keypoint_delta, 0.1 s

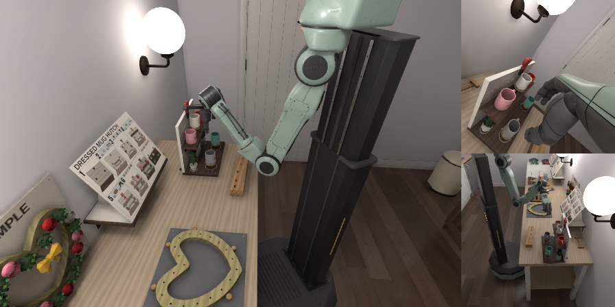R -118 567 1041, -5 98 18, -6 -18 98, 69, tips 19 12 149, 31 100 150, 8 100 150, -13 48 80. Base. Camera 896, 0 58 81, 100 1 0

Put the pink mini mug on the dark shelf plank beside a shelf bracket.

R506508498502503481500497517t501489500i500511500m500511500r500501499 B500500500
